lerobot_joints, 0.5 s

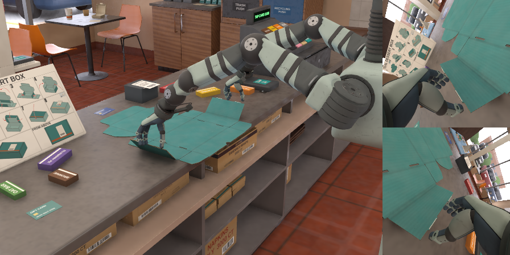R joints 114 20 33 67 38 -8 -38, 659 -276 1014, -10 -18 -98, 100 -2 -9, 57, tips 13 4 105, 18 73 105, 3 75 105, -10 75 102. L joints 116 -11 -30 71 -20 -13 14, 662 275 1015, -8 18 -98, -100 -3 7, 57, tips 13 -4 104, 19 -74 105, 3 -75 105, -10 -75 102. Torso joints 818. Base. Camera -232 1320 1654, 53 -75 -39, -82 -57 -2
{"right_j1.pos": 114.2, "right_j2.pos": 19.8, "right_j3.pos": 32.7, "right_j4.pos": 67.2, "right_j5.pos": 38.2, "right_j6.pos": -7.6, "right_j7.pos": -38.5, "right_grip.pos": 71, "right_thumb_x.pos": 12.8, "right_thumb_y.pos": 3.9, "right_thumb_z.pos": 104.9, "right_index_x.pos": 18.2, "right_index_y.pos": 72.6, "right_index_z.pos": 105.4, "right_middle_x.pos": 3.4, "right_middle_y.pos": 74.7, "right_middle_z.pos": 105.2, "right_ring_x.pos": -10.4, "right_ring_y.pos": 75.4, "right_ring_z.pos": 102.2, "left_j1.pos": 115.7, "left_j2.pos": -11.1, "left_j3.pos": -29.7, "left_j4.pos": 70.5, "left_j5.pos": -19.6, "left_j6.pos": -13.0, "left_j7.pos": 13.7, "left_grip.pos": 71, "left_thumb_x.pos": 12.9, "left_thumb_y.pos": -4.2, "left_thumb_z.pos": 104.3, "left_index_x.pos": 19.0, "left_index_y.pos": -73.7, "left_index_z.pos": 105.2, "left_middle_x.pos": 3.4, "left_middle_y.pos": -74.6, "left_middle_z.pos": 105.4, "left_ring_x.pos": -10.4, "left_ring_y.pos": -75.4, "left_ring_z.pos": 102.1, "t1.pos": 817.5, "forward.pos": 0.0, "left.pos": 0.0, "turn_left.pos": 0.0}

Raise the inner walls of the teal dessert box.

{"right_j1.pos": 117.2, "right_j2.pos": 17.3, "right_j3.pos": 33.9, "right_j4.pos": 67.8, "right_j5.pos": 40.2, "right_j6.pos": -10.6, "right_j7.pos": -37.6, "right_grip.pos": 77, "right_thumb_x.pos": 12.9, "right_thumb_y.pos": 3.7, "right_thumb_z.pos": 104.9, "right_index_x.pos": 22.9, "right_index_y.pos": 81.5, "right_index_z.pos": 104.4, "right_middle_x.pos": 3.5, "right_middle_y.pos": 74.5, "right_middle_z.pos": 105.2, "right_ring_x.pos": -10.4, "right_ring_y.pos": 75.2, "right_ring_z.pos": 102.2, "left_j1.pos": 119.2, "left_j2.pos": -13.3, "left_j3.pos": -28.2, "left_j4.pos": 70.9, "left_j5.pos": -20.8, "left_j6.pos": -16.7, "left_j7.pos": 14.5, "left_grip.pos": 72, "left_thumb_x.pos": 13.0, "left_thumb_y.pos": -4.1, "left_thumb_z.pos": 104.3, "left_index_x.pos": 22.6, "left_index_y.pos": -75.4, "left_index_z.pos": 105.2, "left_middle_x.pos": 3.5, "left_middle_y.pos": -74.8, "left_middle_z.pos": 105.0, "left_ring_x.pos": -10.4, "left_ring_y.pos": -75.2, "left_ring_z.pos": 102.1, "t1.pos": 817.0, "forward.pos": 0.1, "left.pos": 0.1, "turn_left.pos": 0.0}
